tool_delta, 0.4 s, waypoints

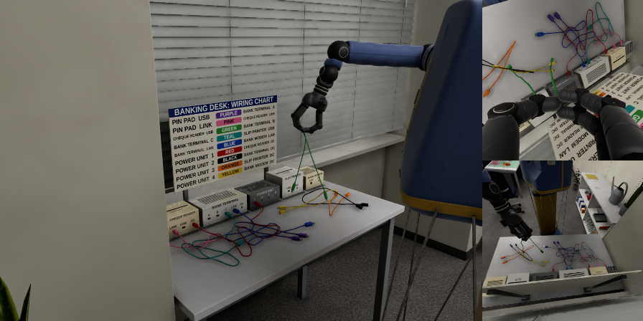R 253 359 1600, -41 91 -2, -90 -41 -17, 0, tips 0 -14 158, 15 2 159, -15 1 159. Camera 721, -1 29 96, 100 2 0

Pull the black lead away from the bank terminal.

R463516508500499500500t500503499i500498498m500497498
